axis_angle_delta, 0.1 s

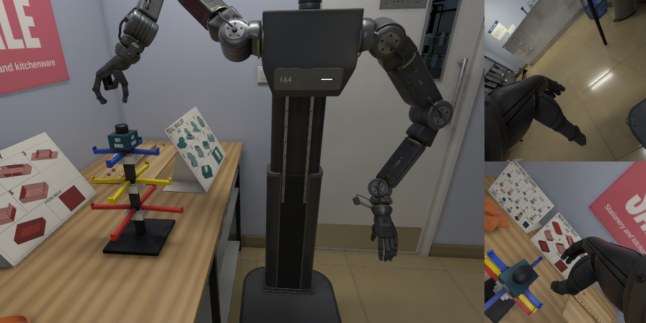R 231 -538 1234, 0 0 -100, 17 -98 0, 44, tips 13 11 104, 20 68 105, 5 67 106, -8 33 55, -18 32 50. L 170 268 716, 0 0 -100, -100 0 0, 81, tips 13 10 103, 18 -89 104, 3 -90 105, -11 -90 102, -24 -88 86. Base. Camera 1001 -115 1386, -92 -8 -39, -8 100 -2

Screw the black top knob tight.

right position: -2.7 -1.8 1.4; rotation: -0.05 0.92 -0.38 0.3; gripper: 4.4; thumb: 0.0 0.0 0.0; index: 0.0 0.0 0.0; middle: 0.0 0.0 0.0; ring: 0.0 0.0 0.0; little: 0.1 0.0 -0.1
left position: 0.0 0.0 0.0; rotation: -0.36 -0.91 -0.22 0.1; thumb: 0.0 0.0 0.0
base: 0.0 0.0 0.0
